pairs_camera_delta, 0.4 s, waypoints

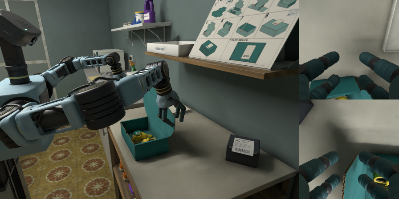R 101 82 767, 33 83 45, -87 45 -21, 25, tips 19 -21 131, 19 21 131, -19 21 131, -19 -21 131. L -147 -39 1158, 28 87 40, 86 -41 29, 26, tips 18 21 131, 19 -21 131, -19 -21 131, -19 21 131. Base. Camera 1403, -4 -94 -33

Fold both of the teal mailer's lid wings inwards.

R: position x=-9 y=-5 z=+21 rotation rx=+0.4 ry=+0.0 rz=-0.2 grip=+1 thumb thumb_x=+0 thumb_y=+0 thumb_z=-1 index index_x=+0 index_y=+0 index_z=+0 middle middle_x=+0 middle_y=+0 middle_z=+0 ring ring_x=+0 ring_y=+0 ring_z=+0 | L: position x=+102 y=+11 z=-55 rotation rx=+0.5 ry=+1.8 rz=-1.9 index index_x=+0 index_y=+0 index_z=+0 middle middle_x=+0 middle_y=+0 middle_z=+1 ring ring_x=+0 ring_y=+0 ring_z=+0 | base forward=+0 left=+0 turn_left=+0.0
